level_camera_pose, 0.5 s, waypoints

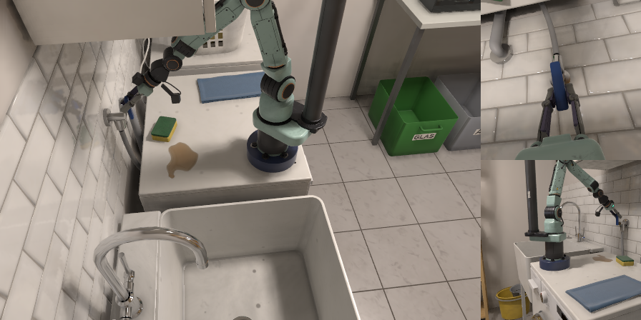R -323 659 772, -74 67 -8, 18 8 -98, 18. Camera 1215, 0 76 65, 100 0 0
R419665443426567492518508402018

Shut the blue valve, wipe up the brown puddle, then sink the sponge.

R420668435426567492560559446014
